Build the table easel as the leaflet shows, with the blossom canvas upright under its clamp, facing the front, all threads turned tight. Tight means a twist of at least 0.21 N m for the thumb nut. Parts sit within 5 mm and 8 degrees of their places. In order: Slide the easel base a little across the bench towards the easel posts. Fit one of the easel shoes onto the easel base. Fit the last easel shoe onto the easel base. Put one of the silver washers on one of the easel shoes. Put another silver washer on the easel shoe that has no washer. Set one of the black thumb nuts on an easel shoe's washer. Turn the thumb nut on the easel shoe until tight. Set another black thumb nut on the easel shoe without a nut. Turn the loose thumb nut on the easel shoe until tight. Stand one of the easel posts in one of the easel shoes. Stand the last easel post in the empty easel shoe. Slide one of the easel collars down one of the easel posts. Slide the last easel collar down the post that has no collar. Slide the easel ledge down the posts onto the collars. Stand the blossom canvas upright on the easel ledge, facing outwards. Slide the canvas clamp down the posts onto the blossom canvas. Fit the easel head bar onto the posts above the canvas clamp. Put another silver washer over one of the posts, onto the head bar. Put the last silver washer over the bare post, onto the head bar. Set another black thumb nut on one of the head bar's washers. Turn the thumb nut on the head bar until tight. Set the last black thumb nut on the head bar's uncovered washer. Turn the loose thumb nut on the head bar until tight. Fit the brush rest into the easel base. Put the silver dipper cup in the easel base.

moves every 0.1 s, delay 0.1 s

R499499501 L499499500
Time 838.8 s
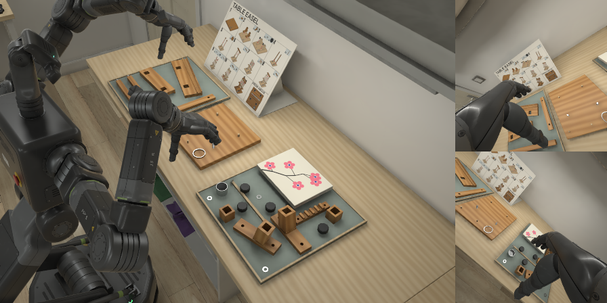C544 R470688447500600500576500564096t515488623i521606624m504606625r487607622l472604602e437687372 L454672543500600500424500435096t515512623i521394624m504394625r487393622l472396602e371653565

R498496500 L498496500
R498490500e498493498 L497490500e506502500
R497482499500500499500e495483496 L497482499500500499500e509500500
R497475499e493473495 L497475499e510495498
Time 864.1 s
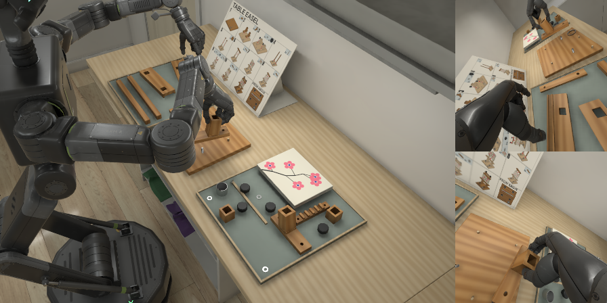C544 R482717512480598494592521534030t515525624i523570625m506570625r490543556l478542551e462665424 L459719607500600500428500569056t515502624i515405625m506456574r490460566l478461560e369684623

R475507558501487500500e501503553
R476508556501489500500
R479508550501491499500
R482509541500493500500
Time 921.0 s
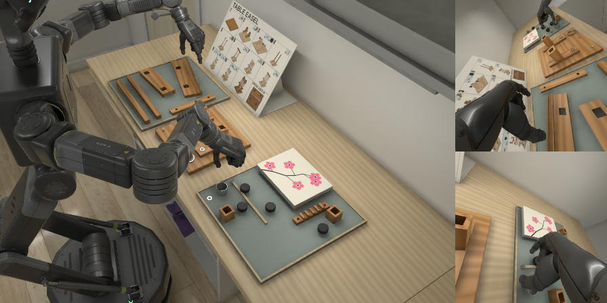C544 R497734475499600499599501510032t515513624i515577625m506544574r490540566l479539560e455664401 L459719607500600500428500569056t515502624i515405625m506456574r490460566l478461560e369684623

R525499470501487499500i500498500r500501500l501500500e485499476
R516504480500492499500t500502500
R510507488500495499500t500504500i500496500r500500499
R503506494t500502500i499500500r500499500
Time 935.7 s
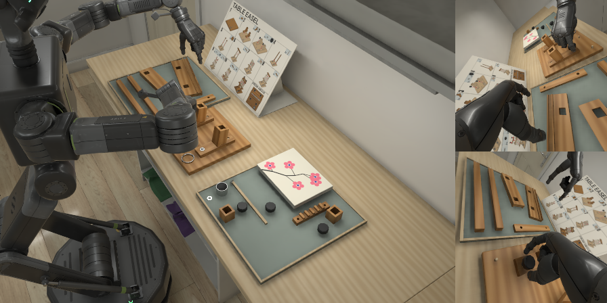C544 R453740535502600500520500598013t498527624i532565625m507545570r490541562l478541556e463665438 L459719607500600500428500569056t515502624i515405625m506456574r490460566l478461560e369684623

Rt508510499i494489498
Rt509506500i495493498
Rt509506500i495494498
Rt510505500i495495498
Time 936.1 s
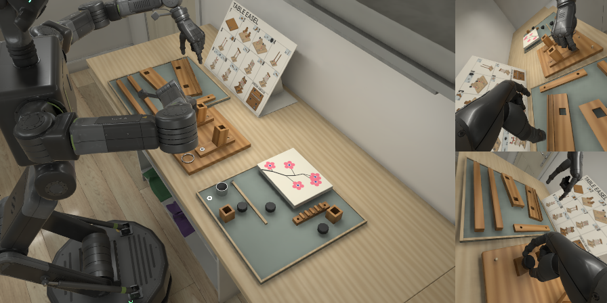C544 R453740535502600500521500598005t500532624i530559625m507545570r490541562l478541556e463665438 L459719607500600500428500569056t515502624i515405625m506456574r490460566l478461560e369684623

Rt511505499i494495498
Rt512506498i492495497
Rt513507498i492494497
Rt512508497i492493497
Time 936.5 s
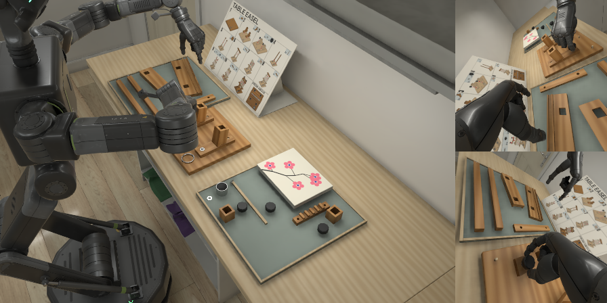C544 R453739535502600500520500598010t503529624i527563625m507545570r490541562l478541556e463665438 L459719607500600500428500569056t515502624i515405625m506456574r490460566l478461560e369684623

Rt512509498i494492498
Ri496491498
Rt505500500i497501500
Rt503497500i498503500
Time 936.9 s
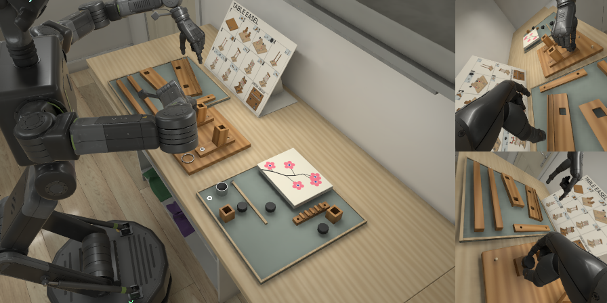C544 R453740535502600500520500598015t514526624i516567625m507545570r490541562l478541556e463665438 L459719607500600500428500569056t515502624i515405625m506456574r490460566l478461560e369684623

Rt502496500i499504500
Rt497497500i503503500
Rt489500500i510500500
Rt483505500i516495500
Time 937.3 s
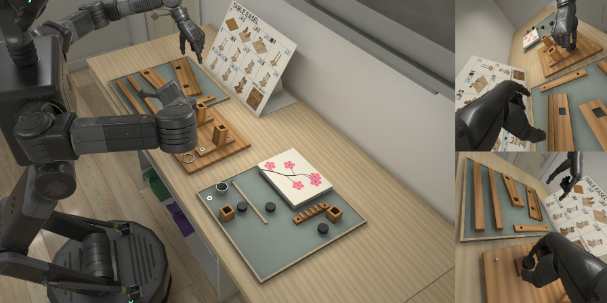C544 R453740535502600500520500598021t516522624i515571626m507545570r490541562l478541556e463665438 L459719607500600500428500569056t515502624i515405625m506456574r490460566l478461560e369684623

Rt484509500i516492500
Rt492509499i508492499
Rt501510499i500491499
Rt507510499i494490498
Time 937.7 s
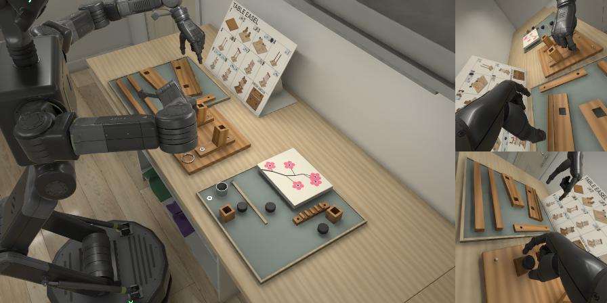C544 R453740535502600500520500598010t497529624i533563625m507545570r490541562l478541556e463665438 L459719607500600500428500569056t515502624i515405625m506456574r490460566l478461560e369684623

Rt508509499i494490498
Rt509506500i495494498
Rt509505500i494494498
Rt511505499i494495497
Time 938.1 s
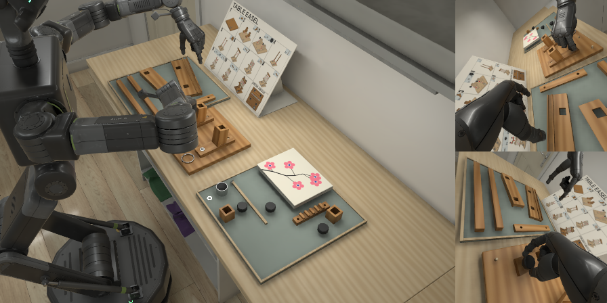C544 R453740535502600500521500598004t500533624i530559625m507545570r490541562l478541556e463665438 L459719607500600500428500569056t515502624i515405625m506456574r490460566l478461560e369684623

Rt512505498i493495497
Rt513506498i493494497
Rt513507498i492493498
R499499499t512509498i493492498
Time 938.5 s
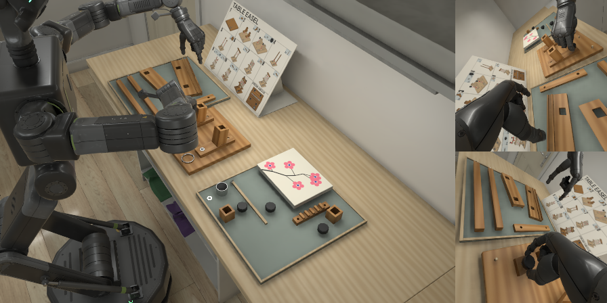C544 R453740535502600500520500598012t506528624i524564625m507545570r490541562l478541556e463665438 L459719607500600500428500569056t515502624i515405625m506456574r490460566l478461560e369684623

Rt510510497i494491497
Rt508511497
Rt504498500i498502500
Rt502496500i499505500
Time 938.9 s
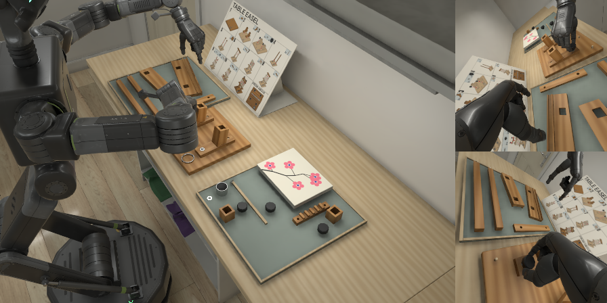C544 R453740535502600500520499598015t515525624i515566625m507545570r490541562l478541556e463665438 L459719607500600500428500569056t515502624i515405625m506456574r490460566l478461560e369684623

Rt500496500i501504500
Rt492499500i507502500
Rt485503500i514497500
Rt482508500i516493500
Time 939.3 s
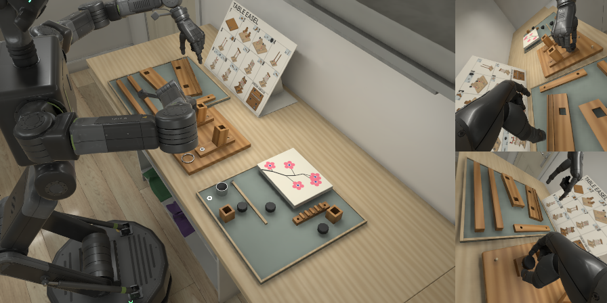C544 R453740535502600500520500598021t516522624i515571625m507545570r490541562l478541556e463665438 L459719607500600500428500569056t515502624i515405625m506456574r490460566l478461560e369684623

Rt488509500i511492500
Rt497509499i503491499
Rt505510499i496490498
Rt509510499i494490497
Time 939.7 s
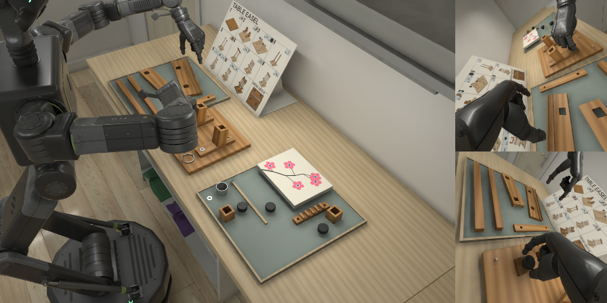C544 R453740535502600500520500598008t497531624i533562625m507545570r490541562l478541556e463665438 L459719607500600500428500569056t515502624i515405625m506456574r490460566l478461560e369684623

Rt509506500i495493498
Rt509505500i495494498
R499499499t510505499i494495498
Rt511505499i493495498
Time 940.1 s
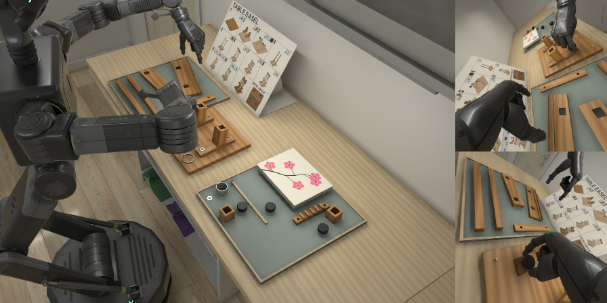C544 R453740535502600500520500598006t500532624i530560625m507545570r490541562l478541556e463665438 L459719607500600500428500569056t515502624i515405625m506456574r490460566l478461560e369684623

Rt512506498i492495497
Rt512507498i492494497
Rt513509497i493493497
Rt511510497i494491497
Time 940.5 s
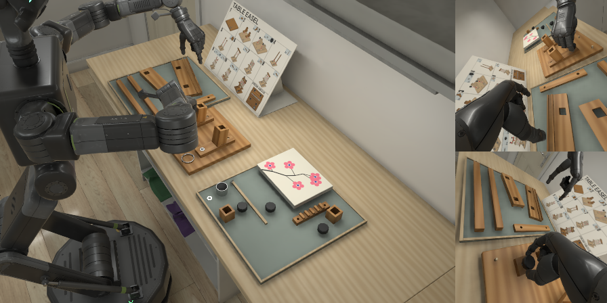C544 R453740535502600500520500598012t506527624i523564625m507545570r490541562l478541556e463665438 L459719607500600500428500569056t515502624i515405625m506456574r490460566l478461560e369684623

Rt510511498i497491498
Rt505500500i498501500
Rt503497500i499504500
Rt502496500i499504500
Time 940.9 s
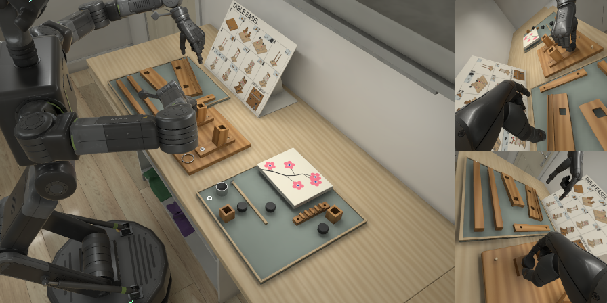C544 R453740535502600500520500598016t515525624i515567625m507545570r490541562l478541556e463665438 L459719607500600500428500569056t515502624i515405625m506456574r490460566l478461560e369684623

Rt496497500i504503500
Rt487501500i511499500
Rt482506500i516494500
Rt484509500i514492500
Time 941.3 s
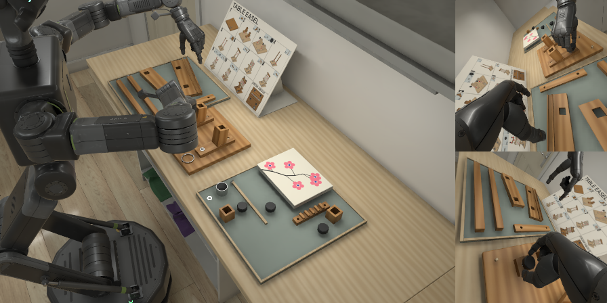C544 R453740535502600500520500598021t511522624i520571625m507545570r490541562l478541556e463665438 L459719607500600500428500569056t515502624i515405625m506456574r490460566l478461560e369684623

Rt494509499i507491499
Rt503510499i499491499
Rt508511499i494489498
Rt509506500i494492498
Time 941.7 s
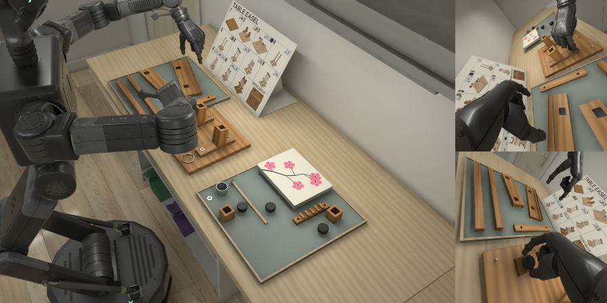C544 R453740535502600500520500598007t498531624i533562625m507545570r490541562l478541556e463665438 L459719607500600500428500569056t515502624i515405625m506456574r490460566l478461560e369684623

Ri495494498
Rt509505499i494495498
Rt510505499i493495498
Rt512506498i493495497
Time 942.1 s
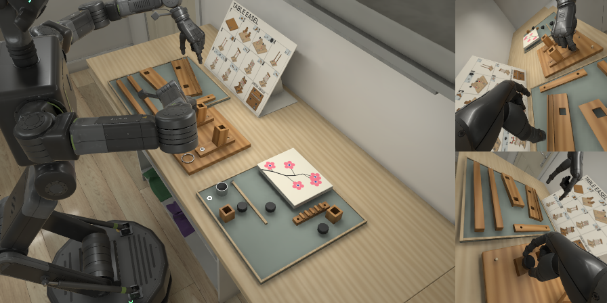C544 R453740535502600500520500598007t501531624i529560625m507545570r490541562l478541556e463665438 L459719607500600500428500569056t515502624i515405625m506456574r490460566l478461560e369684623

Rt513507498i493494497
Rt513508497i493493497
Rt512509497i493492497
Rt510510497
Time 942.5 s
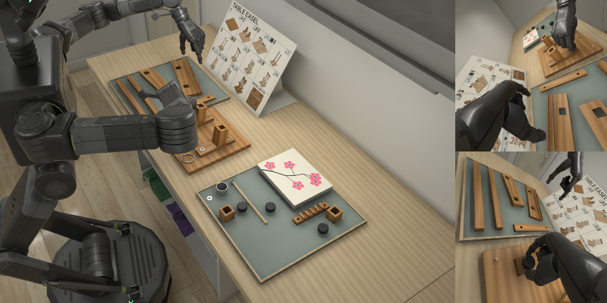C544 R453740535502600500520500598014t509526624i521565626m507545570r490541562l478541556e463665438 L459719607500600500428500569056t515502624i515405625m506456574r490460566l478461560e369684623

Rt505500500i496500500
Rt503498500i498503500
Rt502496500i498505500
Rt499497500i502503500
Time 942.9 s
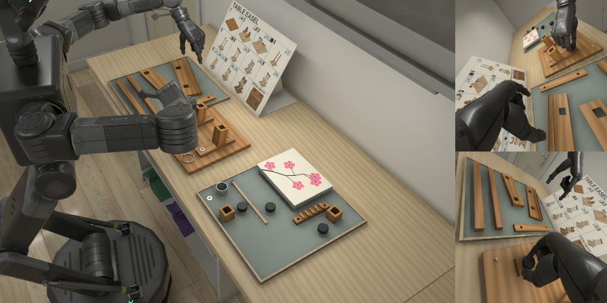C544 R453740535502600500520499598018t516524624i515568626m507545570r490541562l478541556e463665438 L459719607500600500428500569056t515502624i515405625m506456574r490460566l478461560e369684623

Rt491499500i509501500
Rt484504500i516496500
Rt482508500i516492500
Rt489509500i509491500
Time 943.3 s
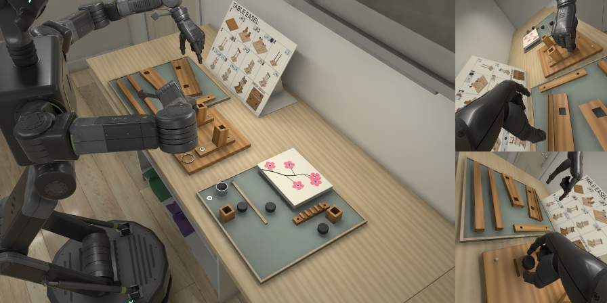C544 R453740535502600500520500598020t508522624i524570626m507545570r490541562l478541556e463665438 L459719607500600500428500569056t515502624i515405625m506456574r490460566l478461560e369684623

Rt499510500i501491499
Rt507511499i495490498
Rt509510499i494490497
Rt508505499i495494498
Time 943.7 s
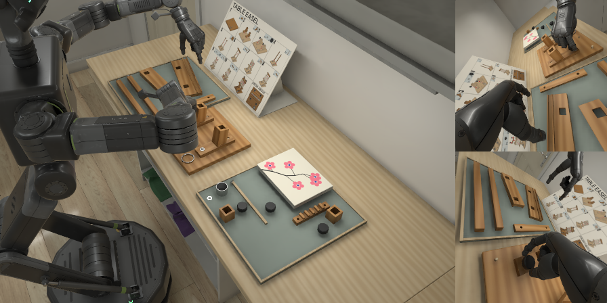C544 R453740535502600500520500598004t499533624i532559625m507545570r490541562l478541556e463665438 L459719607500600500428500569056t515502624i515405625m506456574r490460566l478461560e369684623

Rt509505500i495494498
Rt510504499i494495498
Rt512505499i493495498
Rt513506498i492495497
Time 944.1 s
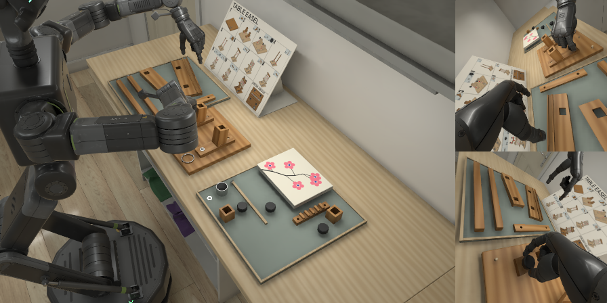C544 R453740535502600500520500598007t501531624i529561625m507545570r490541562l478541556e463665438 L459719607500600500428500569056t515502624i515405625m506456574r490460566l478461560e369684623

Rt513507498i492494497
Rt512509497i492492497
Rt511510497
Ri497491498
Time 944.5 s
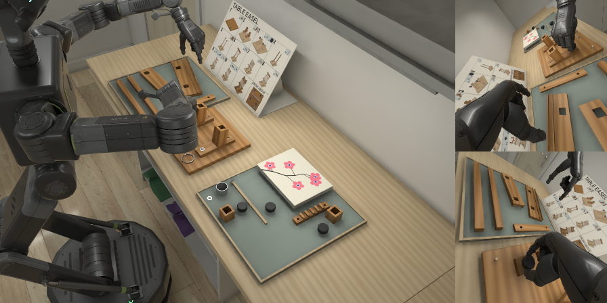C544 R453740535502600500520500598015t511526624i519566625m507545570r490541562l478541556e463665438 L459719607500600500428500569056t515502624i515405625m506456574r490460566l478461560e369684623

Rt504499500i498502500
Rt503496500i499504500
Rt501496500i500504500
R499499499t494498500i505502500
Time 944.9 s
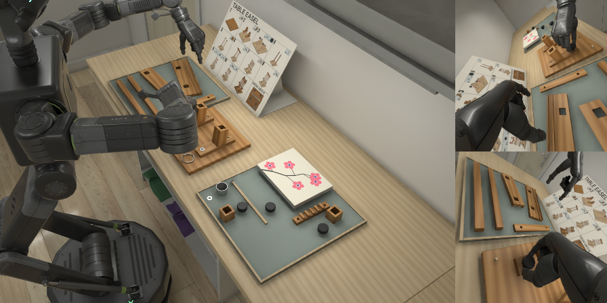C544 R453740535501600500520499598018t516524624i515569626m507545570r490541562l478541556e463665438 L459719607500600500428500569056t515502624i515405625m506456574r490460566l478461560e369684623

Rt486502500i513498500
Rt482507500i516494500
Rt487509500i513492500
Rt495509500i504491499
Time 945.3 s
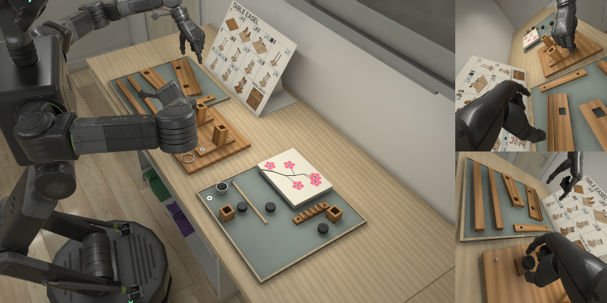C544 R453740535502600500520500598018t503524624i528568626m507545570r490541562l478541556e463665438 L459719607500600500428500569056t515502624i515405625m506456574r490460566l478461560e369684623

Rt504510499i497490498
Rt508511499i494489497
Rt509506500i495493499
Rt509505500i495494498
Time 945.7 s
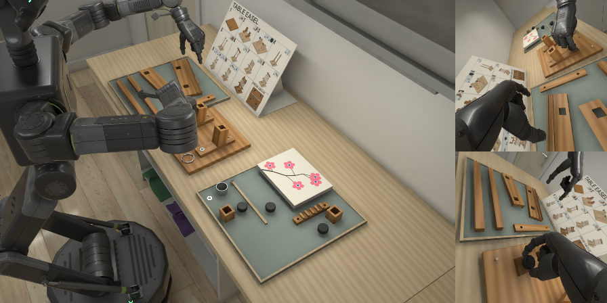C544 R453740535502600500521500598004t499533624i531559625m507545570r490541562l478541556e463665438 L459719607500600500428500569056t515502624i515405625m506456574r490460566l478461560e369684623

Rt510505500i494495498
Rt511505499i493495497
Rt512506498i492495497
Rt513507497i492494497
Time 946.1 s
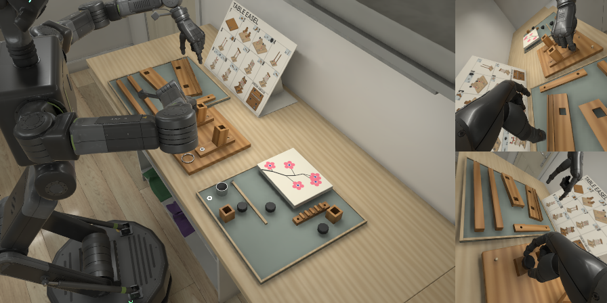C544 R453740535502600500520500598009t502529625i527562626m507545570r490541562l478541556e463665438 L459719607500600500428500569056t515502624i515405625m506456574r490460566l478461560e369684623

Rt513508497i493493497
Rt511510497i494491497
Rt509511498i496491498
Rt505500500i497501500
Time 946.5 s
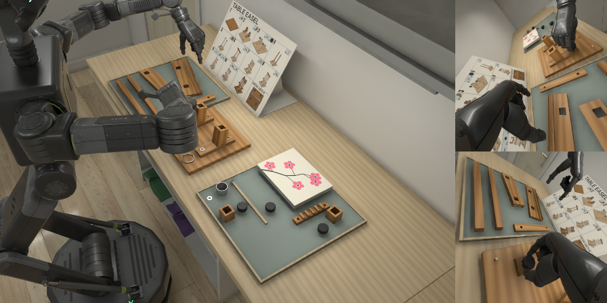C544 R453740535502600500520500598015t512526624i518566625m507545570r490541562l478541556e463665438 L459719607500600500428500569056t515502624i515405625m506456574r490460566l478461560e369684623

Rt503497500i498503500
R499499499t502496500i499504500
Rt497497500i503503500
Rt489500500i510500500
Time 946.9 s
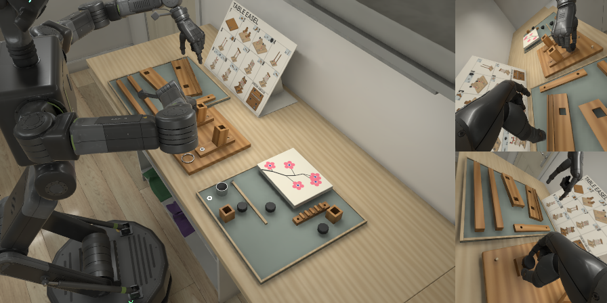C544 R453740535502600500520499598019t517523624i514570625m507545570r490541562l478541556e463665438 L459719607500600500428500569056t515502624i515405625m506456574r490460566l478461560e369684623

Rt483505500i516495500
Rt484509500i516492500
Rt491509499i508492499
Rt501510499i500491498
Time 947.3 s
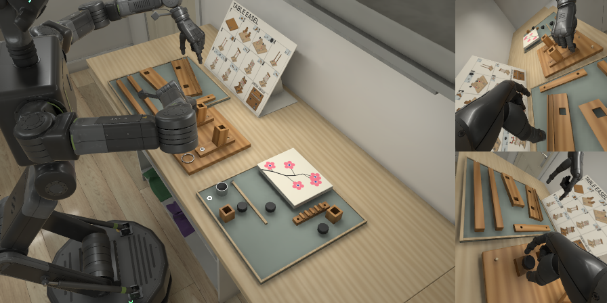C544 R453740535502600500520500598015t500526625i531566626m507545570r490541562l478541556e463665438 L459719607500600500428500569056t515502624i515405625m506456574r490460566l478461560e369684623

Rt507510499i494490498
Rt508510499i494490498
Rt509506500i495494499
Rt510505500i495494498
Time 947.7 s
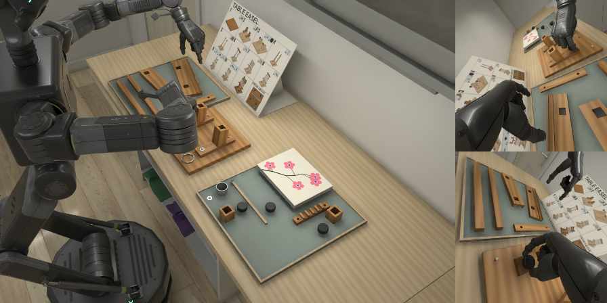C544 R453740535502600500521500598004t499533624i531559625m507545570r490541562l478541556e463665438 L459719607500600500428500569056t515502624i515405625m506456574r490460566l478461560e369684623

Rt511504499i494495497
Rt512505498i493495497
Rt513506498i492495497
Rt513508498i492494498
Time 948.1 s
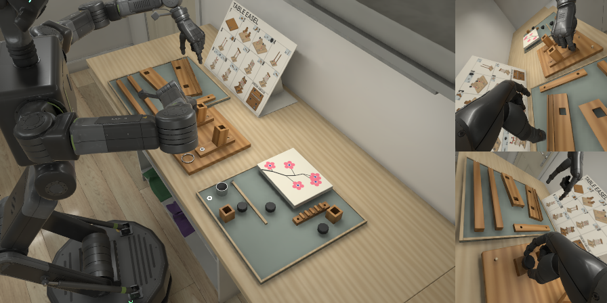C544 R453740535502600500520500598010t503529624i527563625m507545570r490541562l478541556e463665438 L459719607500600500428500569056t515502624i515405625m506456574r490460566l478461560e369684623

Rt512509498i493492498
Rt510510498i494491498
Rt509511497
Rt504498500i498502500
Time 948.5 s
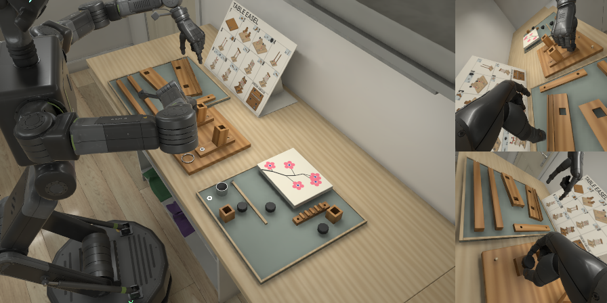C544 R453740535502600500520499598015t513526624i517567626m507545570r490541562l478541556e463665438 L459719607500600500428500569056t515502624i515405625m506456574r490460566l478461560e369684623

Rt502496500i499505500
Rt500496500i501504500
Rt492498500i507502500
Rt485503500i514497500
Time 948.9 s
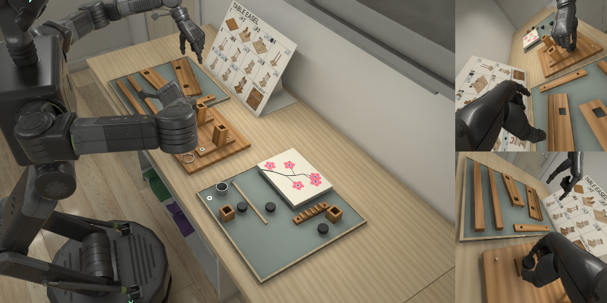C544 R453740535502600500520500598020t516522624i515571626m507545570r490541562l478541556e463665438 L459719607500600500428500569056t515502624i515405625m506456574r490460566l478461560e369684623

Rt482508500i516493500
Rt488509499i511491499
Rt497509499i503491499
Rt505510499i496490498
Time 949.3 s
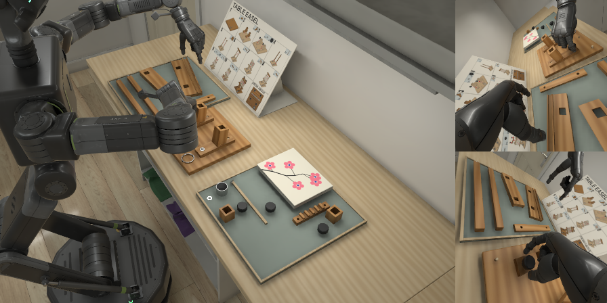C544 R453740535502600500520500598012t498528624i532564626m507545570r490541562l478541556e463665438 L459719607500600500428500569056t515502624i515405625m506456574r490460566l478461560e369684623

Rt509510499i494490498
Rt509506500i495493498
Rt509505500i495494498
Rt510505500i494495498
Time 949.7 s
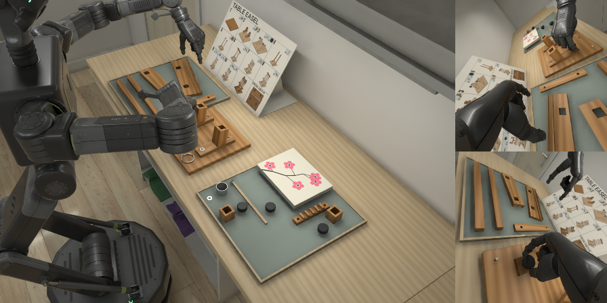C544 R453740535502600500521500598005t500533624i530559625m507545570r490541562l478541556e463665438 L459719607500600500428500569056t515502624i515405625m506456574r490460566l478461560e369684623

Rt511505499i493495498
Rt512506498i492495497
Rt512507498i492494497
Rt512509497i493492497
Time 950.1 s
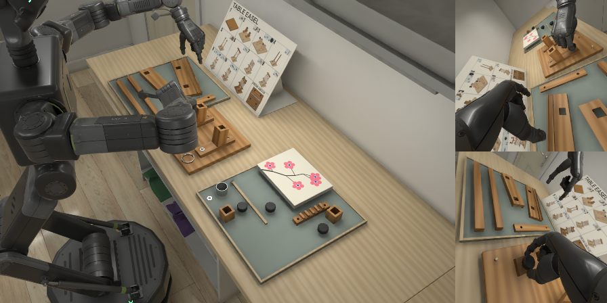C544 R453740535502600500520500598012t505528624i525564626m507545570r490541562l478541556e463665438 L459719607500600500428500569056t515502624i515405625m506456574r490460566l478461560e369684623

Rt511510497i494491497
Rt510511497
Rt505500500i498501500
Rt503497500i499504500
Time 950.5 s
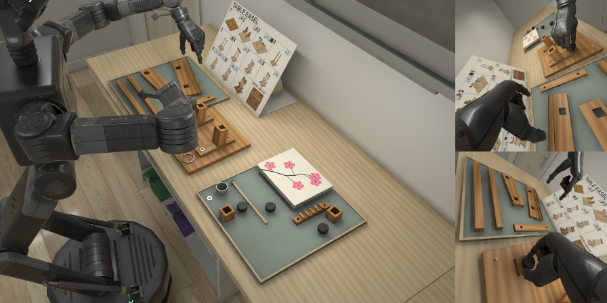C544 R453740535502600500520500598015t515525624i515566625m507545570r490541562l478541556e463665438 L459719607500600500428500569056t515502624i515405625m506456574r490460566l478461560e369684623

Rt501496500i499504500
R499499499t495497500i504503500
Rt487501500i512499500
Rt483506500i517494500
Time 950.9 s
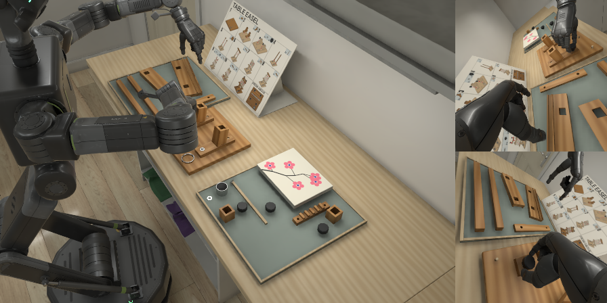C544 R453740535502600500520500598021t516522624i515571625m507545570r490541562l478541556e463665438 L459719607500600500428500569056t515502624i515405625m506456574r490460566l478461560e369684623

Rt485509500i514492500
Rt493509499i506492499
Rt502510499i498491498
Rt508511499i494489498
